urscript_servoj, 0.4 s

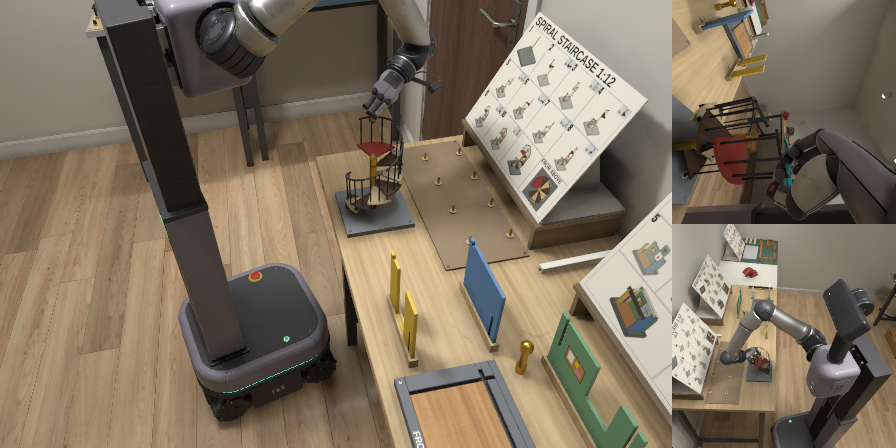R joints 131 16 5 102 148 95 -36, 314 -253 207, -56 14 -82, -63 -71 32, 0, tips 15 31 90, 17 42 92, 5 37 56, -9 35 50. Torso joints 831. Base. Camera -174 -1185 856, 29 69 -67, 90 -43 -5
servoj([2.2927, 0.2722, 0.0875, 1.7738, 2.5777, 1.6540, -0.6304])
rq_move(255)
set_thumb([0.015, 0.031, 0.090])
set_index([0.017, 0.042, 0.092])
set_middle([0.005, 0.037, 0.056])
set_ring([-0.009, 0.035, 0.050])
set_torso([0.831])
set_base([0.000, 0.000, 0.0000])

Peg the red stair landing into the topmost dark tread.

servoj([2.2657, 0.2687, 0.0904, 1.7568, 2.5784, 1.6593, -0.6317])
set_thumb([0.016, 0.033, 0.089])
set_index([0.017, 0.039, 0.090])
set_base([0.000, 0.000, -0.0001])
